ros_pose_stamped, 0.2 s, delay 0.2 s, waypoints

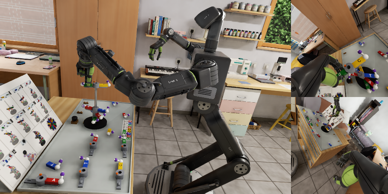R 359 -334 308, 0 0 -100, 71 70 0, 32, tips 15 23 124, 24 70 126, 6 70 125, -10 40 66, -21 39 60. L 588 262 241, 3 1 -100, -52 85 0, 11, tips 15 -33 125, 24 -58 125, 7 -58 125, -10 -43 56, -22 -42 51. Base. Camera 155 1055 547, 16 -91 -37, -97 -22 11
right_pose: {position: {x: 0.3592, y: -0.3338, z: 0.3077}, orientation: {x: -0.385, y: -0.923, z: 0.002, w: 0.001}}
right_gripper: {position: 0.0316}
right_thumb: {thumb_x: 0.0146, thumb_y: 0.0235, thumb_z: 0.1241}
right_index: {index_x: 0.0239, index_y: 0.0699, index_z: 0.1256}
right_middle: {middle_x: 0.0061, middle_y: 0.0702, middle_z: 0.1250}
right_ring: {ring_x: -0.0095, ring_y: 0.0402, ring_z: 0.0658}
right_little: {little_x: -0.0214, little_y: 0.0391, little_z: 0.0596}
left_pose: {position: {x: 0.5876, y: 0.2617, z: 0.2409}, orientation: {x: -0.272, y: 0.962, z: 0.003, w: 0.016}}
left_gripper: {position: 0.0105}
left_thumb: {thumb_x: 0.0150, thumb_y: -0.0326, thumb_z: 0.1248}
left_index: {index_x: 0.0242, index_y: -0.0584, index_z: 0.1253}
left_middle: {middle_x: 0.0069, middle_y: -0.0580, middle_z: 0.1248}
left_ring: {ring_x: -0.0100, ring_y: -0.0434, ring_z: 0.0557}
left_little: {little_x: -0.0219, little_y: -0.0422, little_z: 0.0507}
base: {forward: 0.0000, left: 0.0000, turn_left: 0.000}

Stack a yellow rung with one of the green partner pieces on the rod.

right_pose: {position: {x: 0.3589, y: -0.3330, z: 0.3079}, orientation: {x: -0.385, y: -0.923, z: 0.002, w: 0.001}}
right_gripper: {position: 0.0327}
right_thumb: {thumb_x: 0.0146, thumb_y: 0.0234, thumb_z: 0.1241}
right_index: {index_x: 0.0239, index_y: 0.0707, index_z: 0.1257}
right_ring: {ring_x: -0.0096, ring_y: 0.0403, ring_z: 0.0654}
right_little: {little_x: -0.0211, little_y: 0.0393, little_z: 0.0592}
left_pose: {position: {x: 0.5869, y: 0.2619, z: 0.1773}, orientation: {x: -0.272, y: 0.962, z: 0.001, w: 0.007}}
left_gripper: {position: 0.0005}
left_thumb: {thumb_x: 0.0158, thumb_y: -0.0545, thumb_z: 0.1174}
left_index: {index_x: 0.0225, index_y: -0.0494, index_z: 0.1217}
left_middle: {middle_x: 0.0058, middle_y: -0.0477, middle_z: 0.1200}
left_ring: {ring_x: -0.0103, ring_y: -0.0428, ring_z: 0.0559}
left_little: {little_x: -0.0212, little_y: -0.0414, little_z: 0.0514}
base: {forward: -0.0002, left: -0.0001, turn_left: 0.001}
